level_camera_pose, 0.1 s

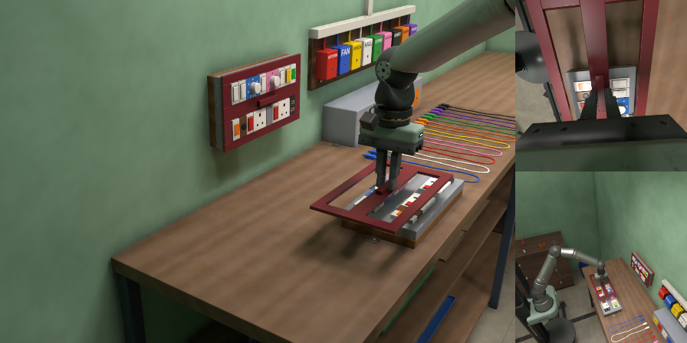R 247 434 970, 0 100 -1, -81 0 59, 13. Base. Camera 546, 0 39 92, 100 1 0
R562609493500600499419500559013 B500500500

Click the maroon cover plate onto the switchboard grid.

R570608504500600499420500559000
